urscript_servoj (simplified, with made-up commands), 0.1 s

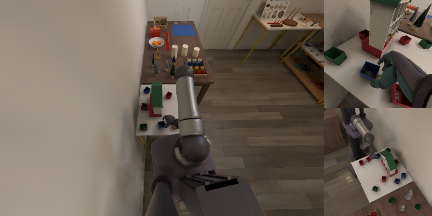R joints 8 81 -6 126 -35 -70 26, 353 54 49, -1 45 -89, 100 3 0, 38, tips 15 10 125, 15 82 126, 7 43 74, -10 40 66, -21 39 60. Torso joints 807. Base. Camera 8 141 935, 49 -9 -87, -19 -98 0
servoj([0.1384, 1.4117, -0.1102, 2.1980, -0.6175, -1.2154, 0.4571])
rq_move(155)
set_thumb([0.015, 0.010, 0.125])
set_index([0.015, 0.082, 0.126])
set_middle([0.007, 0.043, 0.074])
set_ring([-0.010, 0.040, 0.066])
set_little([-0.021, 0.039, 0.060])
set_torso([0.807])
set_base([0.000, 0.000, 0.0000])

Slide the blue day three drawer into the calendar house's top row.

servoj([0.1421, 1.4497, -0.1071, 2.1678, -0.6129, -1.2213, 0.4505])
rq_move(169)
set_thumb([0.015, 0.012, 0.125])
set_index([0.015, 0.077, 0.125])
set_ring([-0.010, 0.040, 0.065])
set_little([-0.022, 0.039, 0.060])
